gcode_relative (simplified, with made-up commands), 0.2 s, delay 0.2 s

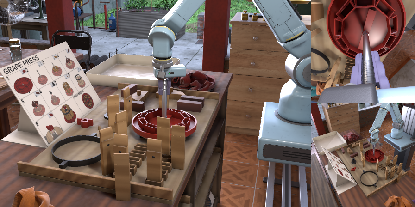R 517 125 171, 0 0 -100, -89 -46 0, 15. Base. Camera 167 1302 621, 28 -88 -37, -95 -30 0

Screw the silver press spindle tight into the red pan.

G91 G1 X-0.8 Y-2.6 Z-0.1 A0.1 B0.0 C-24.4 S0.0
